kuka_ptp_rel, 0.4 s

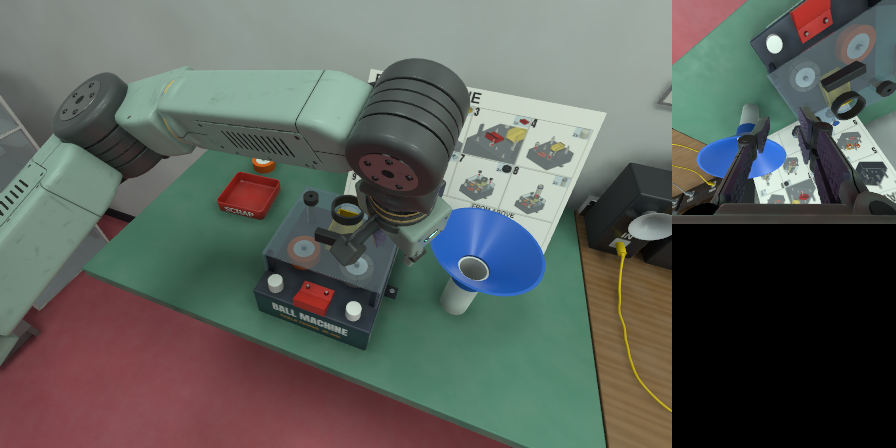R joints 27 111 73 93 90 106 116, 408 -525 199, 32 -20 -92, 81 57 16, 36. Torso joints 544. Base. Camera 131 -409 556, 66 -7 -75, -8 -100 3

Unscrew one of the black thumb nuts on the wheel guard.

PTP_REL {A1 1.44, A2 -1.97, A3 2.61, A4 -23.44, A5 -8.46, A6 2.62, A7 28.93}
